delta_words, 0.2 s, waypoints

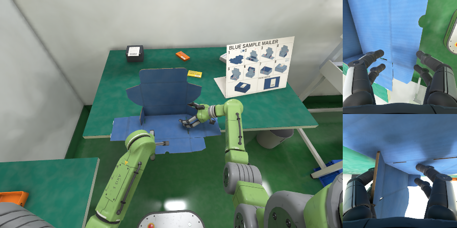R 75 688 508, -77 58 28, -30 5 -95, 70, tips 18 -43 146, 18 43 147, -18 43 146, -18 -43 147. L -103 679 332, -3 90 44, 6 44 -90, 70, tips 18 43 147, 18 -43 147, -18 -43 147, -18 42 146. Base. Camera 721, 0 80 60, 100 0 0

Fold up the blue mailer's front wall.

R left 1 down 16 near 4 tipaway 1 tipright 1 close 15t500503499i500496502m500500500r500507500 L right 3 down 28 away 1 tipaway 2t500500500i500500500m500500500r500499500 B500500500
